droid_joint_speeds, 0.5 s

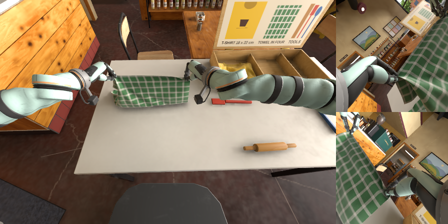R joints 76 63 -68 123 34 -59 91, 559 -73 934, 44 24 -87, 76 42 50, 0, tips 13 33 106, 16 40 105, 4 39 106. L joints 46 78 -38 126 40 -46 71, 556 216 933, 46 -19 -87, -80 33 -50, 0, tips 13 -36 105, 18 -45 106, 4 -36 104. Torso joints 179. Base. Head 0 46. Camera 179 0 1281, 53 0 -85, 0 -100 0

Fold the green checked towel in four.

[-0.12, -0.04, -0.13, 0.21, 0.15, -0.28, 0.07, 1.00, 0.000, 0.000, 0.000, 0.000, 0.000, 0.000, 0.000, 0.000, 0.000, -0.20, 0.04, -0.09, 0.23, 0.03, -0.22, 0.11, 1.00, 0.000, 0.000, 0.000, 0.000, 0.000, 0.000, 0.000, 0.000, 0.000, 0.000, 0.000, 0.000, 0.000, 0.00, 0.00]
